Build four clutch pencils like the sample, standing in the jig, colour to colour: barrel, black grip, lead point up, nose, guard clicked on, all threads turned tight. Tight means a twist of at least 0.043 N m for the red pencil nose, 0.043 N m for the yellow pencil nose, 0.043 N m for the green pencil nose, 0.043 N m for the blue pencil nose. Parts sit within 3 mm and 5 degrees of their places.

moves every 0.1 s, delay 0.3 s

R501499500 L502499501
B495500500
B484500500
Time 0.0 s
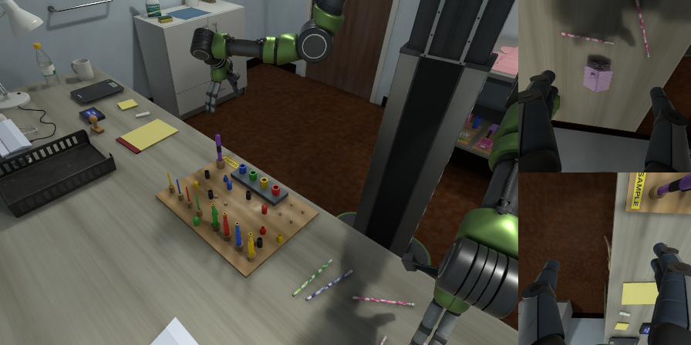C541 R467645522500600500440500420126t500425646i512574647m488574647e541582494 L578645319500600500560500580126t500575645i512426647m488426647e616559369

B474500500
B473500500
B483500500
hold
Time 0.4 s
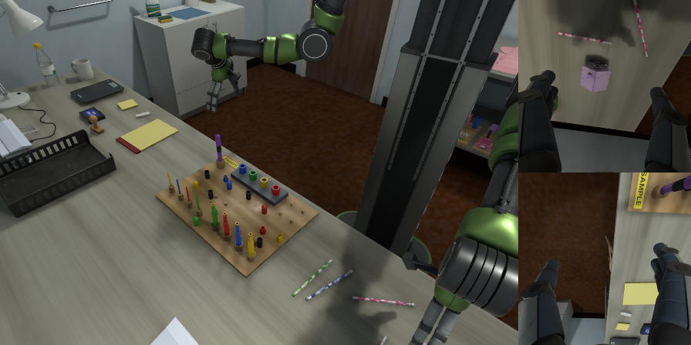C541 R469646524500600500440500420126t500425646i512574647m488574647e543582496 L580646321501600500560499580126t500575645i512426647m488426647e618559372

hold
hold
hold
hold
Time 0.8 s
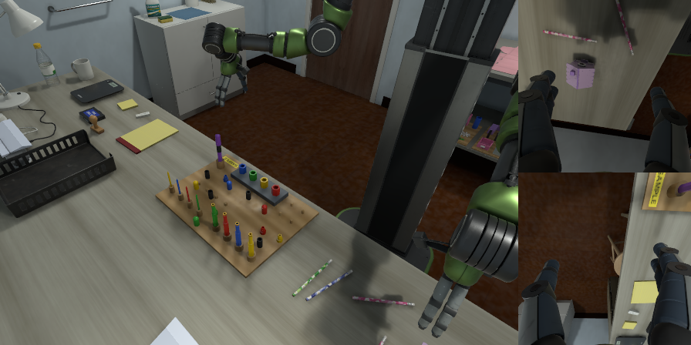C541 R474645532499600499440499420126t500425646i512574647m488574647e547582502 L586644329500600499560501580126t500575645i512426647m488426647e623559378

hold
hold
hold
L500500499
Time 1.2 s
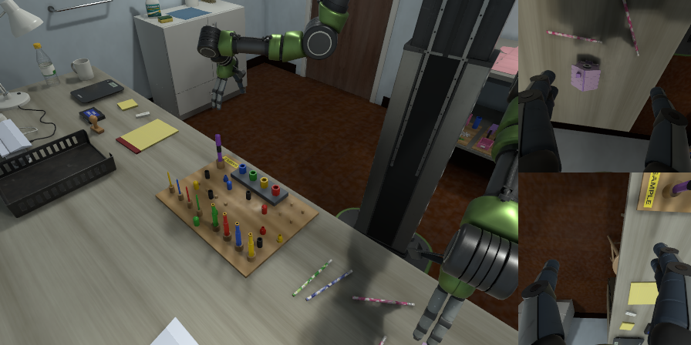C541 R472646529500600500440500420126t500425646i512574647m488574647e547582501 L583646326501600500560499580126t500575645i512426647m488426647e622559377

hold
hold
hold
R493499496500503505500t500506500i500494500m500494500 L499496497495500504500
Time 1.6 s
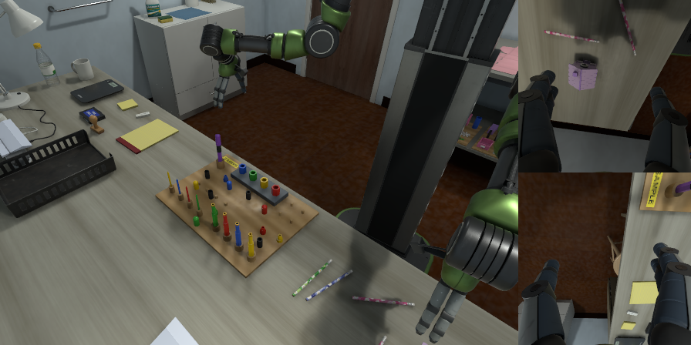C541 R473645530500600500440500420126t500425646i512574647m488574647e547582502 L584645327500600500560500580126t500575645i512426647m488426647e622559377

R482500489501507511500t500512500i500488500m500488500 L495491492490500508500
R469500479501511518500t500511500i500489500m500489500 L492483488484500513500
R461499473500514522500t500511499i500490499m500490499 L492475487480500515500
R456498468499517525500t500511499i500489499m500489499 L494465490477500517500
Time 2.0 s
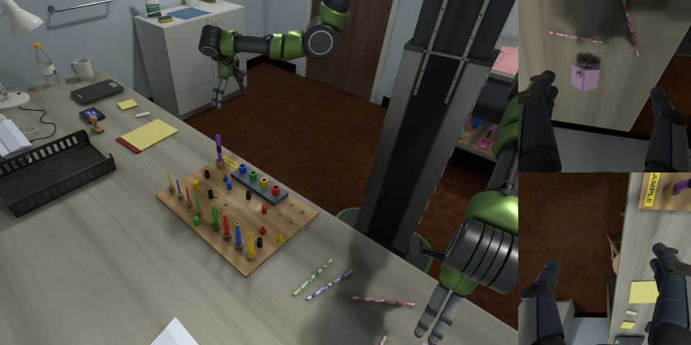C541 R471646529497600500439498421124t500428646i512570647m488570647e547582501 L583645326498600497560503580126t500575645i512426647m488426647e623559378

R455495465497520527500t500511500i500489500m500489500 L499454496475500519500
R455494461496523528500t500512500i500488500m500488500 L504443503475500520500
R456491457493526528500t500513500i500487500m500487500 L511434512475500519500
R458489454490530528500t500512500i500488500m500488500 L516429518476500518500
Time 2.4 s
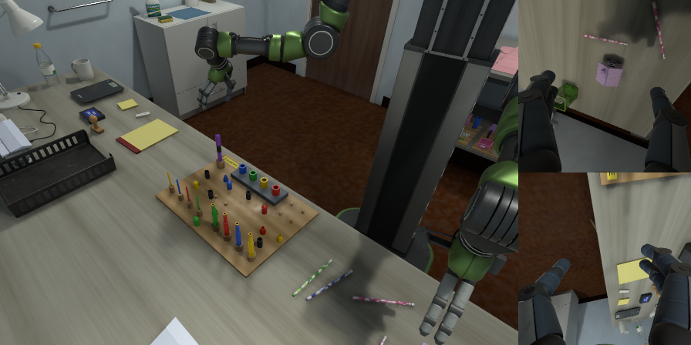C541 R457646520473596503429482432095t500443645i512555646m488555646e546582500 L580636321481595475557532576126t500575645i512426647m488426647e631571389

R463487452487532527500t500512500i500488500m500488500 L520427524477500517500
R469487451485534525500t500512500i500488500m500488500 L522428527479500516500
R476488450483534521500t500512500i500488500m500488500 L523431529481500515500
R482489450481535518500t500512500i500488500m500488500 L523437528484500513500
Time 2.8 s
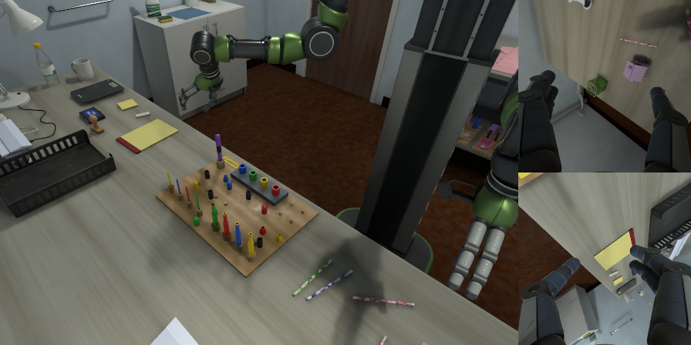C541 R441643505445583509422452459066t500458645i512541647m488541647e544581496 L583614324462577449547563562126t500575645i512426647m488426647e644581406

R489491450479536515500t500512500i500488500m500488500 L520449524488500510500
R496493450478536512500t500504499i500497499m500497499 L515463518491500507500
R503496449477536509500t500516495i500488497m500488497 L509479511
R509498448476536506500t500502500i500498500m500498500
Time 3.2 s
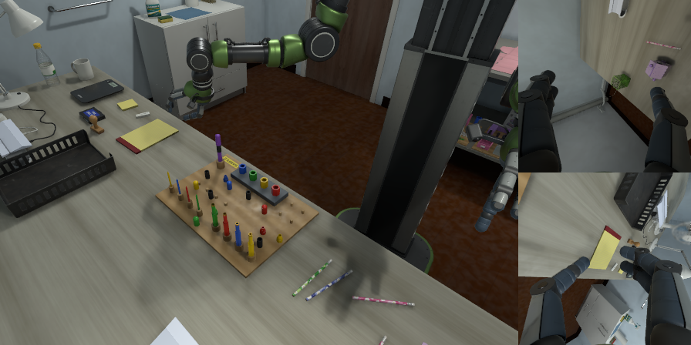C541 R432639488432570519429430502038t500472646i512527647m488527647e543581492 L590590334451557434534582546126t500575645i512426647m488426647e655585421

R515500446475536502500t500513496i500489498m500489498
R519502444474536499500t500496502i500500501m500500501
R525503442474535495500t500507498i500494499m500494499
R529504440473534493500t500494503i500503502m500503502
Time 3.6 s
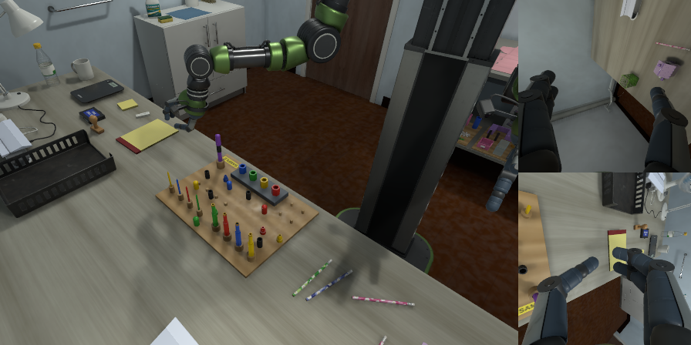C541 R433637471435570530447431549020t500482644i512519645m488519645e542580488 L592583337449551431531586541126t500575645i512426647m488426647e659586426

R534503438474533490500
R537503436474533487500i500504501m500504501
R540501435475532484500
R542500436476530482500
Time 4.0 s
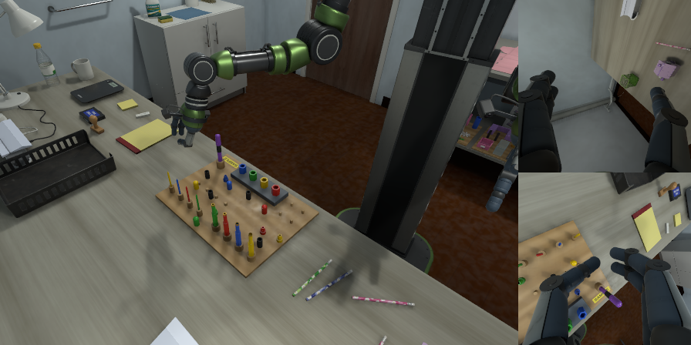C541 R442639451452583530472454584015t500484644i512517646m488517646e542580484 L592583337449551431531586541126t500575645i512426647m488426647e659586426

R542498438478527481500
R540497443480524482500
R533496454484519484500
R525496466488513488500
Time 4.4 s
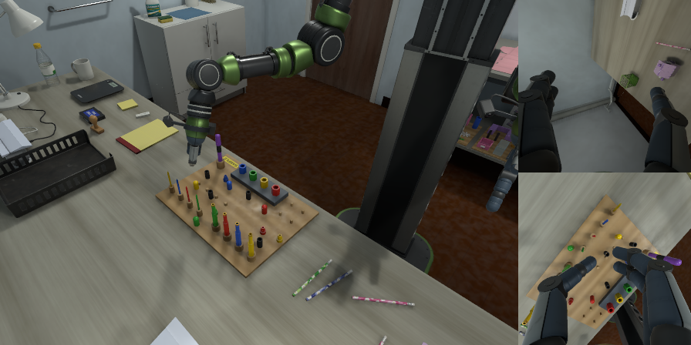C541 R456640428478596517501483599022t500480646i512519646m488519646e543579480 L592583337449551431531586541126t500575645i512426647m488426647e659586426

R514496481493508493500
R507498492
hold
hold
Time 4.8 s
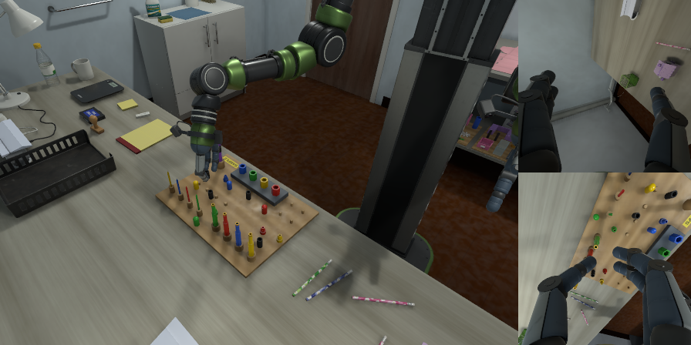C541 R467639412498600502520498598022t500480646i512519646m488519646e543579477 L592583337449551431531586541126t500575645i512426647m488426647e659586426

R501499501
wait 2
R502499501 L502499501
R502498502
hold
L502499501
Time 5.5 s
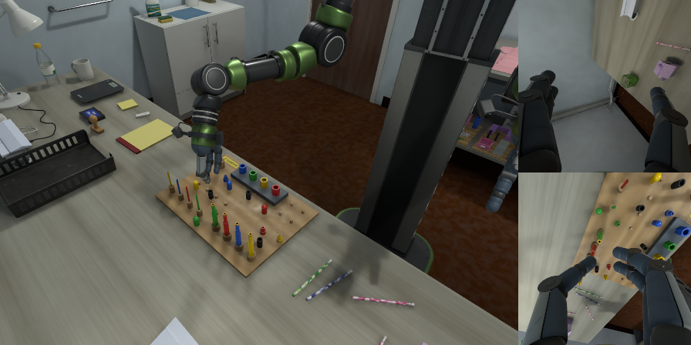C541 R468639411500600500523500597022t500480646i512519646m488519646e543579476 L592583337449551431531586541126t500575645i512426647m488426647e659586427

hold
hold
hold
R501502500 L501502501
R501508500e499508499 L501509501e500509500
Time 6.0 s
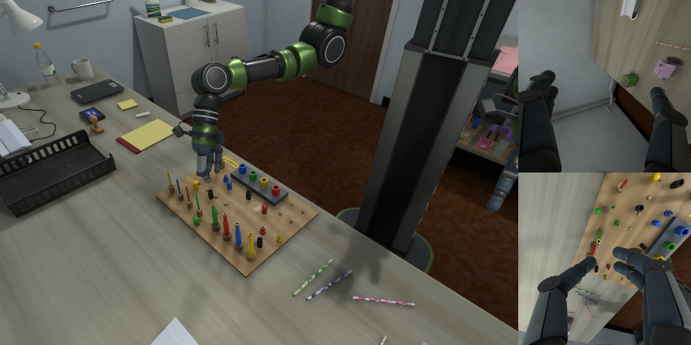C541 R468639412500600500522500597022t500480646i512519646m488519646e544579477 L593583337449551431531586541126t500575645i512426647m488426647e659586427

R501517500e499517499 L501517501e500518500
R501523501e499525500 L501524501e499525499
R501523501e499526500 L501523500e499526498
R501518501e499520500 L501518500e499521498
hold
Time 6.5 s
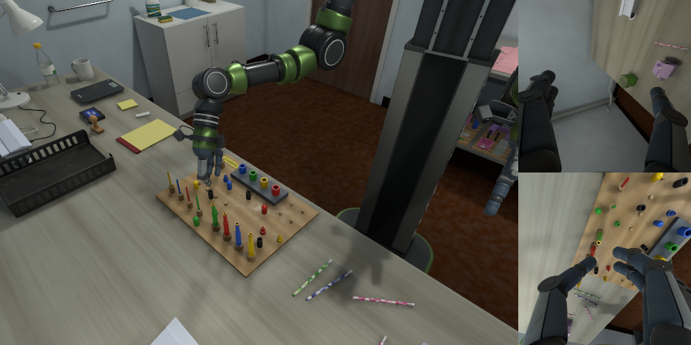C541 R468643412500600500522500597022t500480646i512519646m488519646e544581477 L593587337449551431531586541126t500575645i512426647m488426647e660588427

L501503501
hold
hold
R501500500
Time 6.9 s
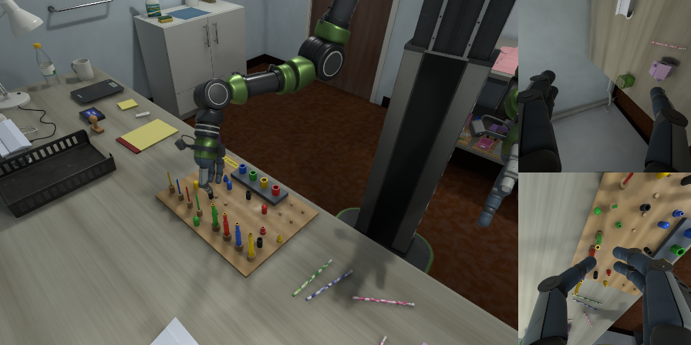C541 R468648412500600500522500597022t500480646i512519646m488519646e544589477 L593592337449551431531586541126t500575645i512426647m488426647e659596427

hold
R500501499
R500507496499500500500
R500515492
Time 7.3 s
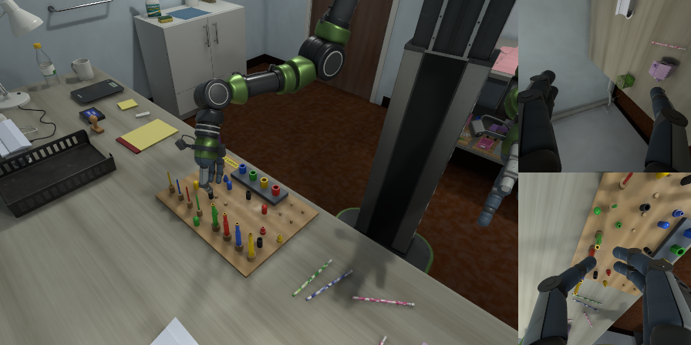C541 R468648412500600500522500597022t500480646i512519646m488519646e544589477 L593592337449551431531586541126t500575645i512426647m488426647e659596427

R499522490
R499527490
R500530494
R501532497
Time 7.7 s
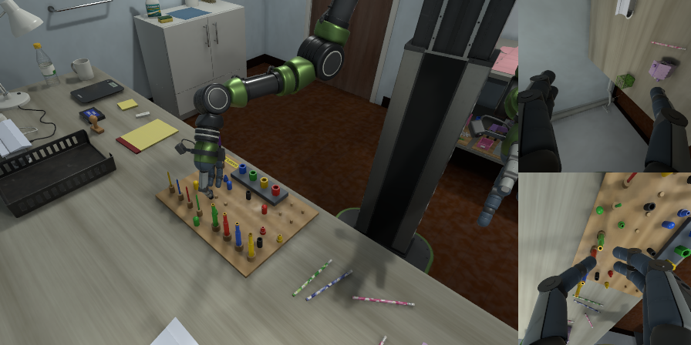C541 R468652410500600500522500597022t500480646i512519646m488519646e543588476 L593592337449551431531586541126t500575645i512426647m488426647e659596427

R501531500499499500500
R502529501
R501525501
R501521500
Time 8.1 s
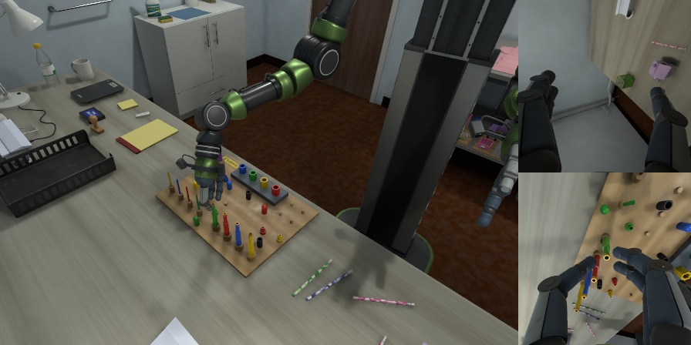C541 R467662407500600500523500597022t500480646i512519646m488519646e540586473 L593593337449551431531586541126t500575645i512426647m488426647e659596427

R501517500
R501513500
R501508500
R501504501
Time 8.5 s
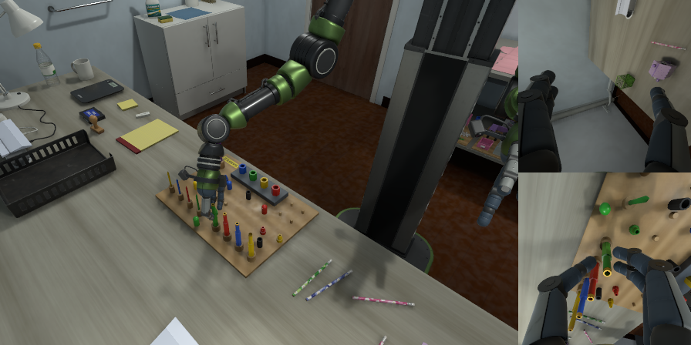C541 R468671407500600499522501598022t500480646i512519646m488519646e538585472 L593592337449551431531586541126t500575645i512426647m488426647e659596427

hold
R501500501
Rt500502500i500499500m500499500
Rt500505500i500495500m500495500
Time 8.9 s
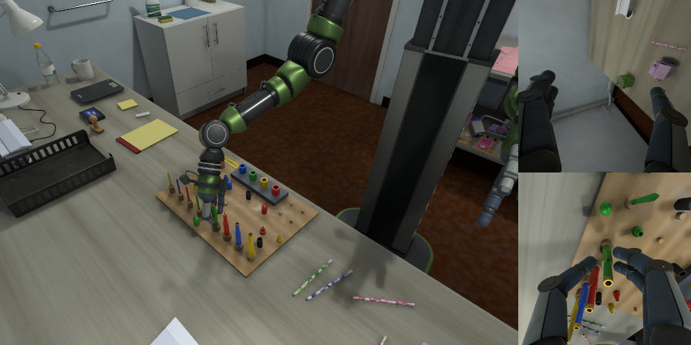C541 R467674407500600499522501598022t500480646i512519646m488519646e536584471 L593593337449551431531586541126t500575645i512426647m488426647e659596427

Rt500506500
Rt500506500i500495500m500495500
Rt500506500i500495500m500495500
Rt500506500i500495500m500495500
Rt500506500i500495500m500495500
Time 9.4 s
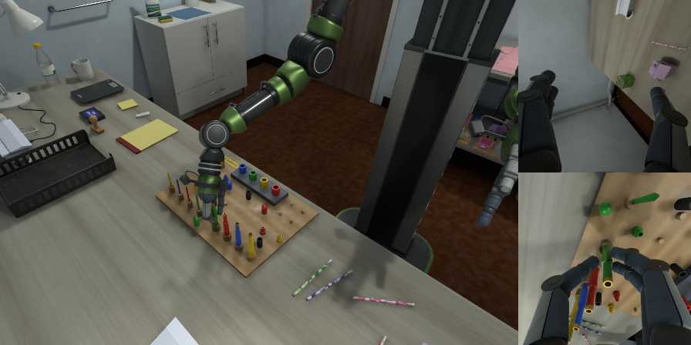C541 R467674407500600499522501598014t500485646i512516646m488516646e536584471 L593593337449551431531586541126t500575645i512426647m488426647e659596427

Rt500501500i500499500m500495500
Rm500494500
Ri500500499m500494499
Rt500504499i500498500m500498499
